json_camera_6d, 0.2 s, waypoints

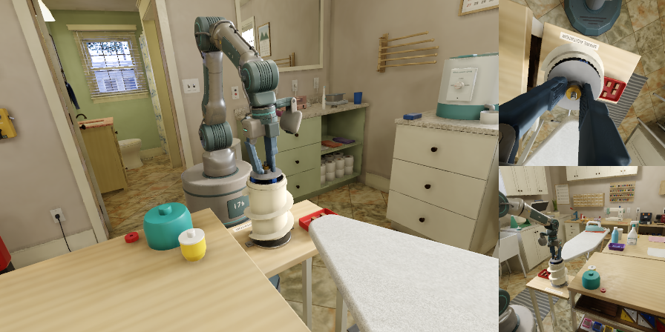R 58 4 711, 13 92 37, 87 -28 40, 26. Camera 481, -9 -94 -34
{"arm": {"position": [0.058, 0.004, 0.711], "rotation": [-0.471, -0.269, 0.840, 0.872, -0.283, 0.398], "gripper": 0.026}}

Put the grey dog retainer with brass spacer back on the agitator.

{"arm": {"position": [0.058, 0.004, 0.711], "rotation": [-0.471, -0.270, 0.840, 0.873, -0.281, 0.399], "gripper": 0.039}}
